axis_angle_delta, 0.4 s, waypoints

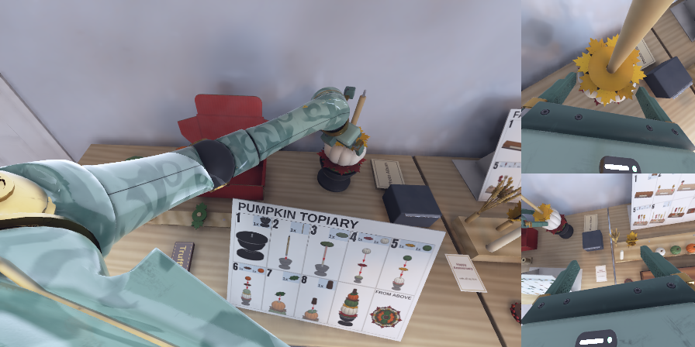R 599 -346 1209, 53 36 -76, 57 -82 0, 110. L 679 133 988, 57 -15 -81, -26 -97 -1, 108. Base. Head 33 50. Camera 100 42 1476, 54 35 -77, 54 -84 0

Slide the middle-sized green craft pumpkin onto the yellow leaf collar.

right position: 0.0 0.0 0.0; gripper: 11.0
left position: -3.5 2.0 3.5; rotation: 0.04 -0.09 1.00 1.6
